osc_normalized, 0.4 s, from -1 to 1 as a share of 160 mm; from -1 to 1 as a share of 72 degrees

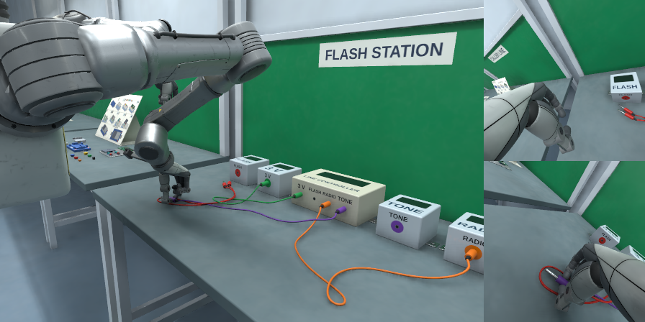R 450 127 3, -2 5 -100, 92 39 0, 4, tips 17 36 122, 19 65 123, 7 47 80, -11 43 71. L 524 246 254, 3 -4 -100, -76 -64 1, 9, tips 17 -33 122, 18 -69 124, 7 -47 80, -11 -43 71. Base. Camera -13 -731 376, 63 73 -25, 76 -65 0

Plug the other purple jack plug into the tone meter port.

[0.000, 0.000, 0.000, 0.000, 0.000, 0.000, 1.00, 0.017, 0.140, -0.063, 0.027, -0.121, -0.077, 0.001, 0.001, -0.014, 0.000, -0.002, -0.008, 0.000, 0.000, 0.000, 0.000, 0.000, 0.000, 0.83, 0.000, 0.000, 0.000, 0.000, 0.000, 0.000, 0.000, 0.000, 0.000, 0.000, 0.000, 0.000, 0.000, 0.000, 0.000]
